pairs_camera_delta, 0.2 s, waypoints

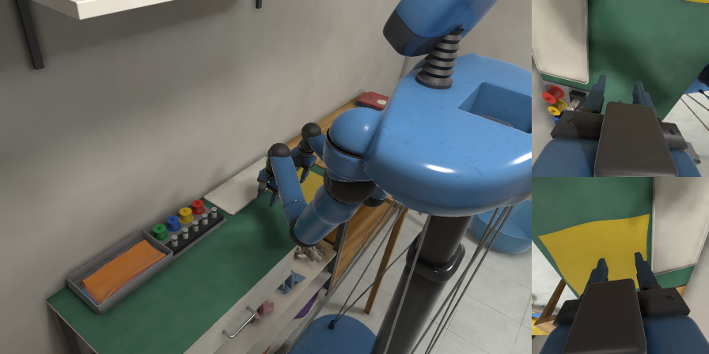R 127 -5 1707, -19 72 67, -76 -54 36, 50. L 3 82 1575, -19 72 66, 77 53 -36, 50. Base. Camera 1113, 7 -80 -60

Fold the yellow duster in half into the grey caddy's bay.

R: position x=+0 y=+0 z=+0 | L: position x=+0 y=+0 z=+0 | base forward=+0 left=-47 turn_left=+0.0
